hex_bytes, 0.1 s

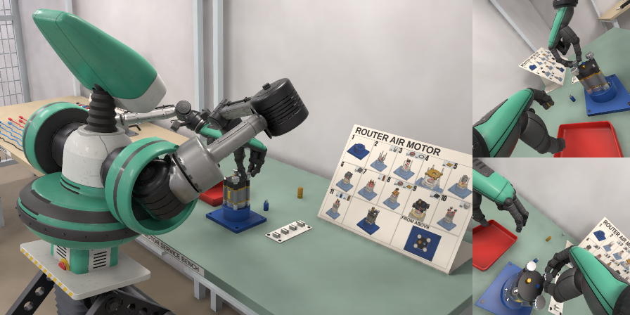R 36 569 1433, -1 100 0, 77 1 64, 13, tips 15 33 124, 24 61 125, 5 60 124, -10 43 56, -22 42 51. L -22 601 1601, 32 94 -12, -86 34 38, 68, tips 15 -5 125, 24 -88 125, 6 -88 125, -10 -40 66, -22 -39 60. Base. Camera 722, 0 34 94, 100 -1 0

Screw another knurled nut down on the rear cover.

800800800805805A89FFF8008008008008008008008008008008008008008008008008008008008008004A4800800800800800800800800800800800800800800800800800800
